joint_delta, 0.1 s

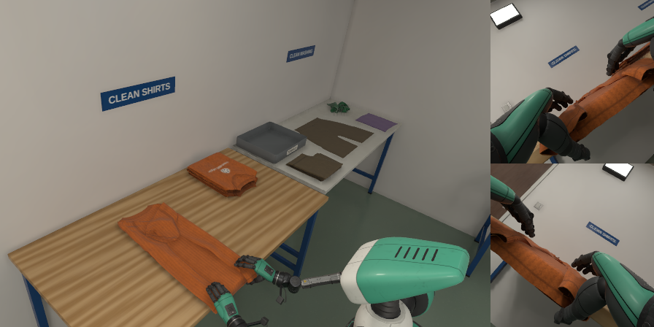R joints 38 44 -58 102 -60 -32 108, 615 -95 794, 77 25 -59, 56 18 81, 89, tips 15 -5 124, 21 99 126, 4 99 125, -12 99 122, -28 99 105. L joints 26 33 -44 103 -57 -26 90, 605 68 795, 77 -24 -60, -56 20 -80, 89, tips 15 5 124, 21 -99 126, 4 -99 126, -13 -99 122, -28 -99 105. Torso joints 181. Base. Camera 52 794 1964, 50 -70 -51, -77 -63 11

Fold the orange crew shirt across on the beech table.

R505505501511522498482499t500500500i500499500m501500500r500500500l500500500 L509509495513528491481499t500500500i500500500m500500501r500500500l500500500
